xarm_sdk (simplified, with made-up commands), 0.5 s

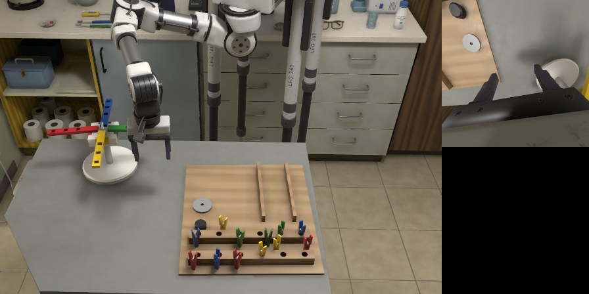R 716 -45 153, 0 0 -100, 52 -85 0, 76. Base. Camera 1532 569 1030, -69 -34 -64, -44 90 0
arm.set_servo_cartesian([716.1, -45.2, 152.8, -179.9, 0.2, 31.3])
arm.set_gripper_position(589)
base.move(0.0, 0.0, 0.0)

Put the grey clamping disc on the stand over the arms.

arm.set_servo_cartesian([713.0, 73.4, 104.1, -180.0, 0.4, 32.3])
base.move(-0.1, 0.1, 0.0)
